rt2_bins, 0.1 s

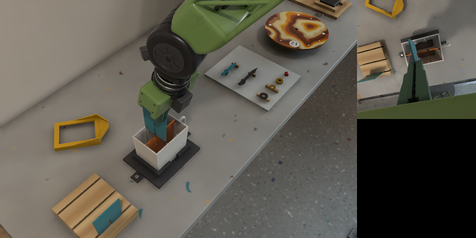R 656 78 161, 26 0 -97, 0 -100 0, 2. Camera 299 427 743, 42 -49 -76, -75 -66 0

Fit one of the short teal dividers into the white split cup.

0 128 128 126 128 128 128 255
